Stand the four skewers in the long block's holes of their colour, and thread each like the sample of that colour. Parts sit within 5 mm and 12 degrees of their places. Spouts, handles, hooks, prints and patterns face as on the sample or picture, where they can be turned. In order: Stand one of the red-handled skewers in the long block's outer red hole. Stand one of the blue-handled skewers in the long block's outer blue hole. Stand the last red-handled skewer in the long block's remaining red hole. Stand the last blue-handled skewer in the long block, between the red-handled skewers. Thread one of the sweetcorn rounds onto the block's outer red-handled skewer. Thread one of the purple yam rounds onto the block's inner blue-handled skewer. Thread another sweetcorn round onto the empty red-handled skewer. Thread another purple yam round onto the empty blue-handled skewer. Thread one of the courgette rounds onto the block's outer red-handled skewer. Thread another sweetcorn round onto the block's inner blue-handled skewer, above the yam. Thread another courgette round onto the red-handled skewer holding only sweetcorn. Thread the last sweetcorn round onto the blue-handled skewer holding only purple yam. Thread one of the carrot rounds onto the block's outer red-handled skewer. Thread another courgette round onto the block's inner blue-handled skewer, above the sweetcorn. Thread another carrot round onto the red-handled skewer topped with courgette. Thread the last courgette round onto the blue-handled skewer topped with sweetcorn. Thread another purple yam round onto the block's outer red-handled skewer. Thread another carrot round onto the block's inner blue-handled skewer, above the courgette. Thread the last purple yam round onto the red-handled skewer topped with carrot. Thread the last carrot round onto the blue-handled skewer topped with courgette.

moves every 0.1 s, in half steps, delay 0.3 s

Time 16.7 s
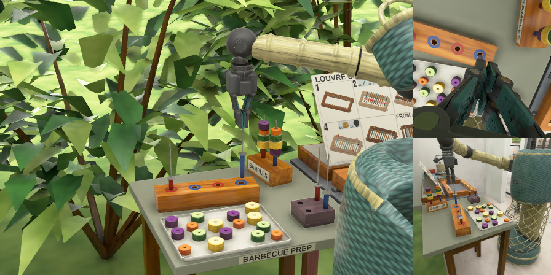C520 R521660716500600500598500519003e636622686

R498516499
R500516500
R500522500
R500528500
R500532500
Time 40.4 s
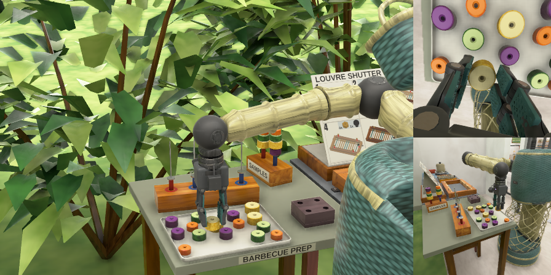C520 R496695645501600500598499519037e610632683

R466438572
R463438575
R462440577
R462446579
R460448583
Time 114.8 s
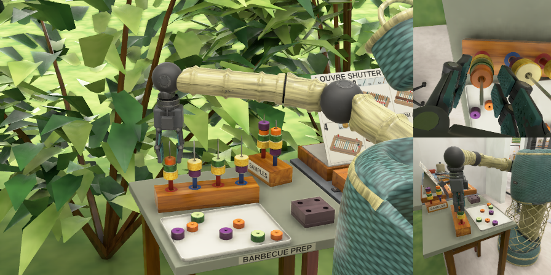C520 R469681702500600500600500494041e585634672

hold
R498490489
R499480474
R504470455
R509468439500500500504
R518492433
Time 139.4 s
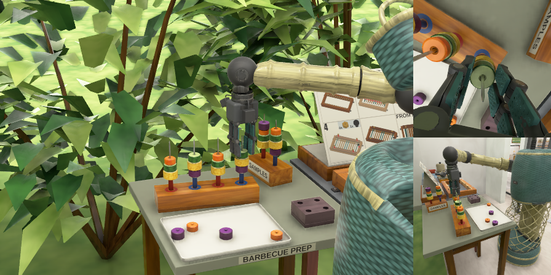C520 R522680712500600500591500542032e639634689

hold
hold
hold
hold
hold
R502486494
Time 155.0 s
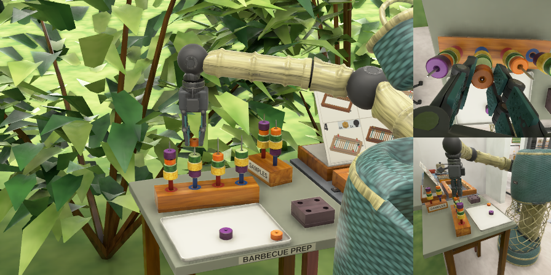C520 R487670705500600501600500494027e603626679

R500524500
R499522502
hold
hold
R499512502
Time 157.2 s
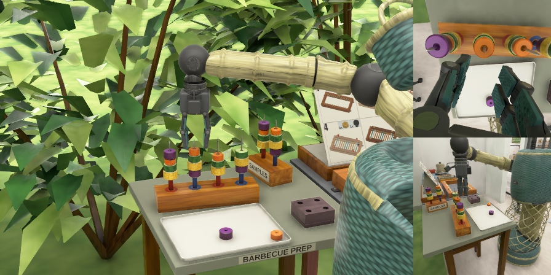C520 R489667694500600500600500494045e607624680

R530568430
R531572436
R531574439
R530576437
R529576439e512540511
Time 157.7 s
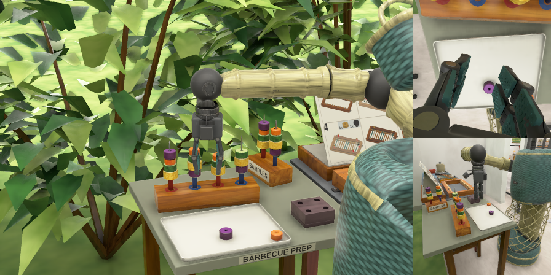C520 R498682672499600501600501494045e618630685

R526572442
R521564448
R516546459
R511530473498500499500
R504514488
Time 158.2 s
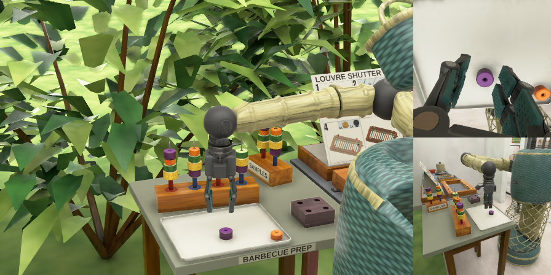C520 R505702655500600501600501494045e621639687

hold
R500498500
hold
hold
hold
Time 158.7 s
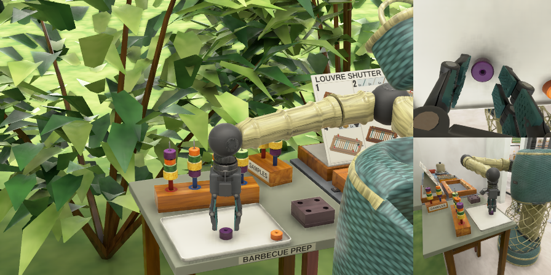C520 R507708651500600500600500494045e621641688

R500508500
R502516501
R502526501
R502528501
R500520500
hold
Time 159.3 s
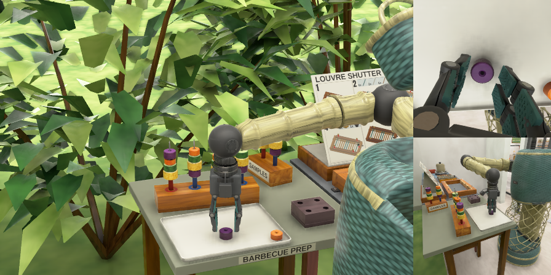C520 R507710651500600500600500494045e621642688

hold
R501498498500500500483
hold
R498500499
hold
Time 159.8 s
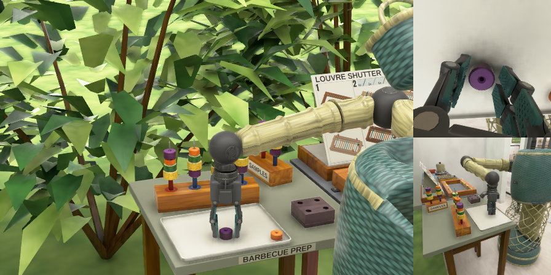C520 R507713651500600500600500494045e621643688

hold
R500500500500500500493
R500500500500500500504
hold
hold
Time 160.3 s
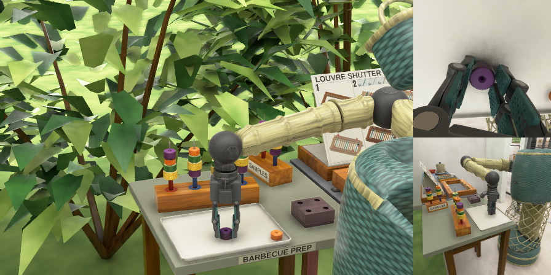C520 R507713651500600500600500494033e621643688

hold
hold
R500486500
R500468503
R500442513e508478499
R498422526
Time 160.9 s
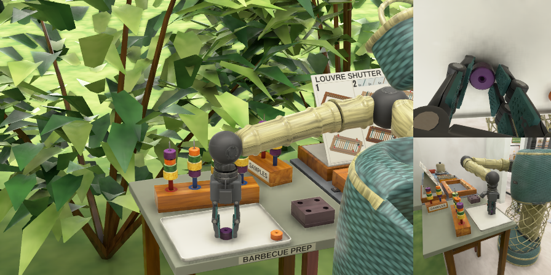C520 R507712651500600500600500494033e621643688

R497412540
R496412552
R495414559
R496420565
R495422569
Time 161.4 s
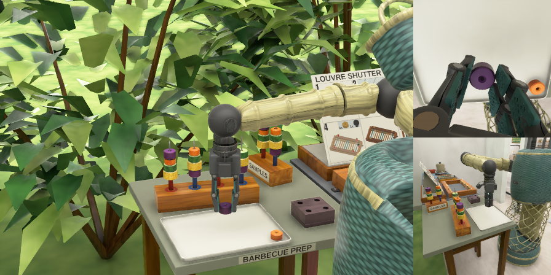C520 R507692659500600500600500494033e624633687

R494428574e504478495
R494432578
R494440581
R494446588
R494454594
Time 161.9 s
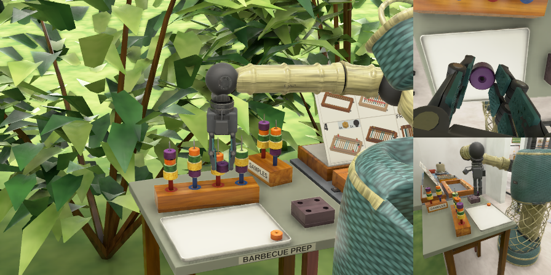C520 R506671679500600499600500494033e625625685

R494468591
R496482585
R496494565
R496500542
R497504520
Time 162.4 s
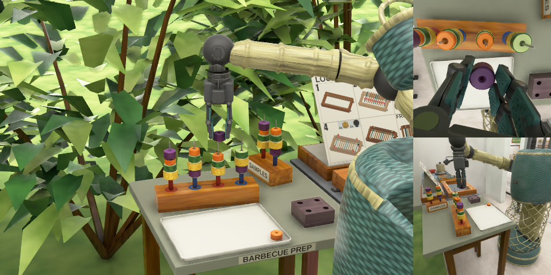C520 R505660703500600499600500494033e621622684

hold
R500500500
hold
hold
R500506497
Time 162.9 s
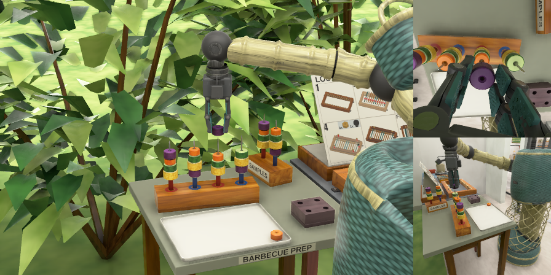C520 R504660709500600500600500494033e620622683

R501514496
R500516497
R500516500
R500524500
R500532500
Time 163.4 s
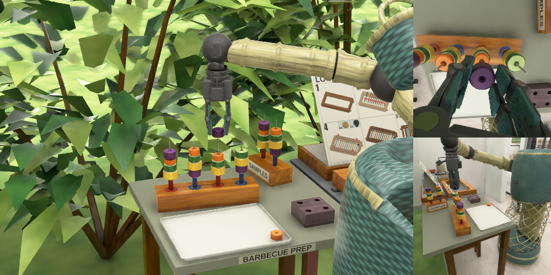C520 R504663709500600500600500494033e620623684

R500546500
R499560502
R499562502
R499554502e504534508
R500544500
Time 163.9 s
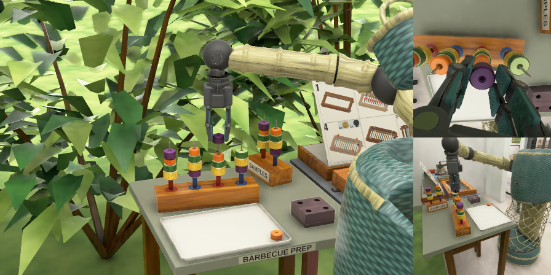C520 R504669709500600500600500494033e621626685

R498536499
R499528502
R499522502
hold
hold
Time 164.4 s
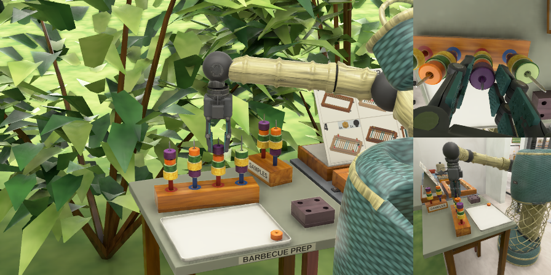C520 R504675708500600500600500494033e622630686

R500510500
R500502500500500500512
R500500500
hold
R498498499
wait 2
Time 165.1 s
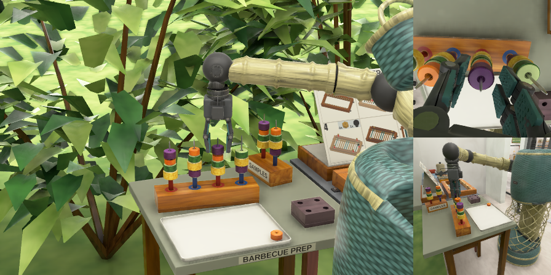C520 R504676709500600500600500494045e622630686

hold
hold
R500484490
R503468480
R509454459
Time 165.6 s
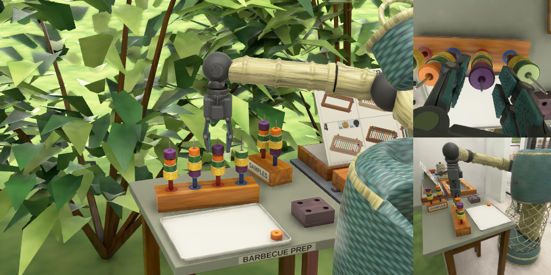C520 R504675709500600500600500494045e622630686

R517452438500500500494
R532472419
R544504413498498499500
R551534413
R553552417e555526514
